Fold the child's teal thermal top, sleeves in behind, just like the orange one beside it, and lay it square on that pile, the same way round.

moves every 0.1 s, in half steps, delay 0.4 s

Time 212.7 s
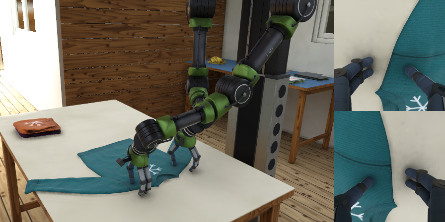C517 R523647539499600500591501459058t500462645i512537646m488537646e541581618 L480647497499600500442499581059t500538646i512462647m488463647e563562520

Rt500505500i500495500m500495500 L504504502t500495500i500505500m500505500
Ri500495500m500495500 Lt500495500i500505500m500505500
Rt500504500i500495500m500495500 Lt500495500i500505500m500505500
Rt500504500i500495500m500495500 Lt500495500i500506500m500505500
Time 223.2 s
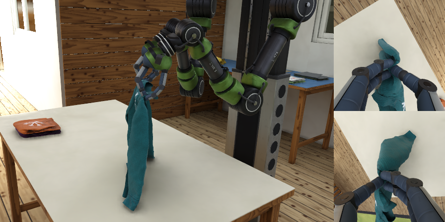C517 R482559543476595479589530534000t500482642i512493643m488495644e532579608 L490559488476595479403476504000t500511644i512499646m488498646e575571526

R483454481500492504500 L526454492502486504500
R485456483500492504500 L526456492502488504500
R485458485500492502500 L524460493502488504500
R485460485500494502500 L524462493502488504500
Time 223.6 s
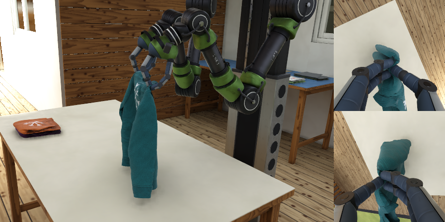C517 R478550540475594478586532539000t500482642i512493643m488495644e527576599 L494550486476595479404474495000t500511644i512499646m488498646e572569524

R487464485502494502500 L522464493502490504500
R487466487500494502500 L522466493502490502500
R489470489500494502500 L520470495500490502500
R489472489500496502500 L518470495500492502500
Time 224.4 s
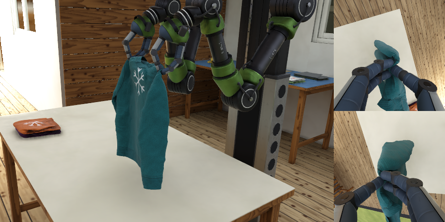C517 R473538534475594477582534546000t500482642i512493643m488495644e518569586 L501538482475594478406470482000t500511644i512499646m488498646e568565519

hold
L502496502
hold
hold
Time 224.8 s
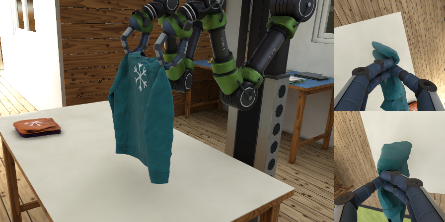C517 R471534532474594477581534548000t500482642i512493643m488495644e517567584 L503535482474594478407470479000t500511644i512499646m488498646e567564518

hold
hold
hold
hold
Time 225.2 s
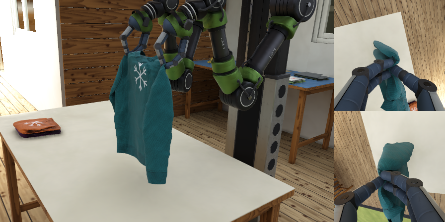C517 R471534532474594477581534548000t500482642i512493643m488495644e517567584 L503534482474594478407470479000t500511644i512499646m488498646e567564518

R502498502
hold
hold
hold
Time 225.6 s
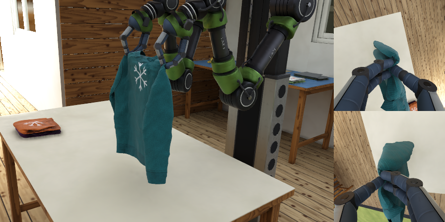C517 R471534532474594477581534548000t500482642i512493643m488495644e517567584 L503534482474594478407470479000t500511644i512499646m488498646e567564518

hold
hold
hold
hold
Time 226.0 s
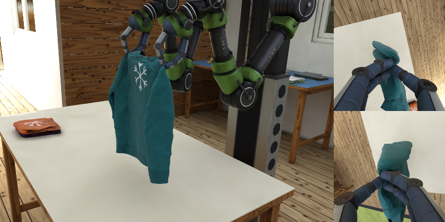C517 R471534532474594477581534548000t500482642i512493643m488495644e517567584 L503534482474594478407470479000t500511644i512499646m488498646e567564518

hold
hold
hold
hold
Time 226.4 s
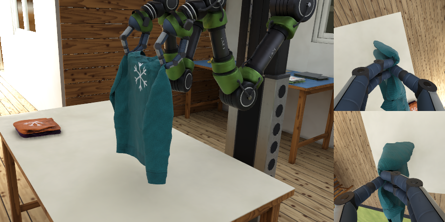C517 R471534532474594477581534548000t500482642i512493643m488495644e517567584 L503535482474594478407470479000t500511644i512499646m488498646e567564518

hold
hold
hold
hold
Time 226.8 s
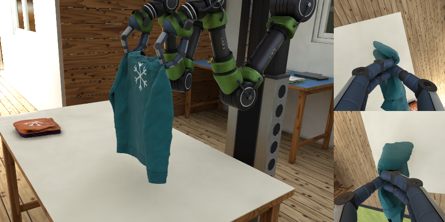C517 R471534532474594477581534548000t500482642i512493643m488495644e517567584 L503534482474594478407470479000t500511644i512499646m488498646e567564518

hold
hold
hold
hold
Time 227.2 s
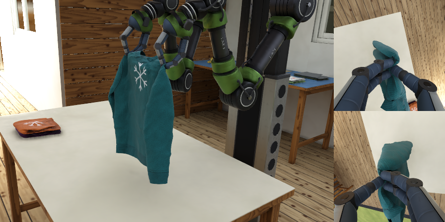C517 R471534532474594477581534548000t500482642i512493643m488495644e517567584 L503534482474594478407470479000t500511644i512499646m488498646e567564518

hold
hold
hold
hold
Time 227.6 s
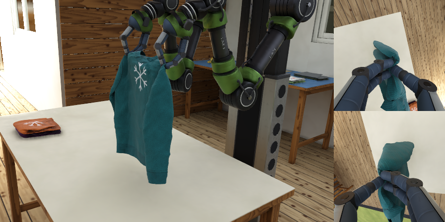C517 R471534532474594477581534548000t500482642i512493643m488495644e517567584 L503534482474594478407470479000t500511644i512499646m488498646e567564518

hold
hold
hold
hold
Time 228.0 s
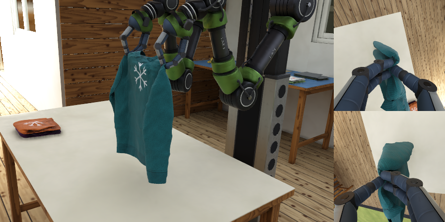C517 R471534532474594477581534548000t500482642i512493643m488495644e517567584 L503534482474594478407470479000t500511644i512499646m488498646e567564518

hold
hold
hold
hold
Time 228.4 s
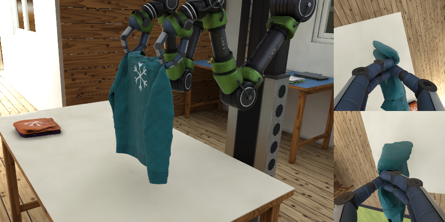C517 R471534532474594477581534548000t500482642i512493643m488495644e517567584 L503534482474594478407470479000t500511644i512499646m488498646e567564518

hold
hold
hold
B498498500
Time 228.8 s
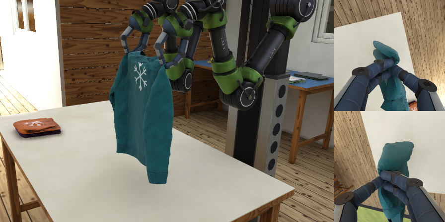C517 R471534532474594477581534548000t500482642i512493643m488495644e517567584 L503534482474594478407470479000t500511644i512499646m488498646e567564518

B493492500
B486483500
B479475501
B473468501
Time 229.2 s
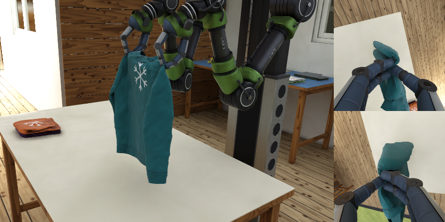C517 R471534532474594477581534548000t500482642i512493643m488495644e517567584 L503535482474594478407470479000t500511644i512499646m488498646e567564518

B467461500
B463456500
B460452501
B458450501
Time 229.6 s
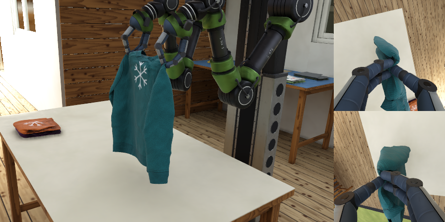C517 R471534541474594477581534548000t500482642i512493643m488495644e516567592 L503535491474594478407470478000t500511644i512499646m488498646e567564526

B456448501
B456448501
B458449501
B460452501
